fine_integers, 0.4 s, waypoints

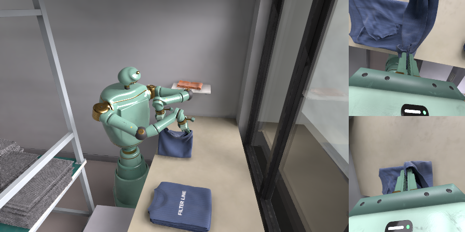R 474 216 1027, 15 47 -87, 58 -75 -31, 6. L 308 121 1052, 16 13 -98, 49 -87 -4, 6. Base. Camera 1222 -916 1877, -55 69 -47, 78 62 1
47437,21600,102729,-25711,-7779,-4032,557,30752,12099,105228,-29433,-7608,-2823,606,0,0,0

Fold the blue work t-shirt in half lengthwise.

47738,21083,102730,-25755,-7666,-4060,716,30878,11733,105213,-29474,-7481,-2822,710,0,0,71
